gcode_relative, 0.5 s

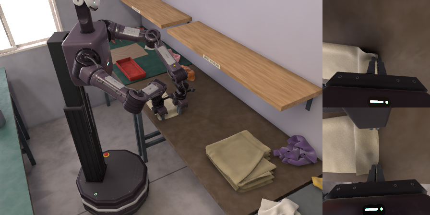R 408 -33 15, 10 20 -97, 51 -85 -12, 3. L 510 23 14, -10 8 -99, 48 -87 -12, 6. Base. Camera 551 -1493 1176, -8 80 -59, 100 5 -7

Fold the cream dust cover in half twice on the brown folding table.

T1 G91 G1 X3.5 Y-6.1 Z4.6 A-0.1 B-0.1 C-0.1 S5.9
T2 G91 G1 X3.9 Y-5.3 Z3.4 A0.0 B0.0 C0.0 S6.9
M100 (base) 0.0 0.1 0.0
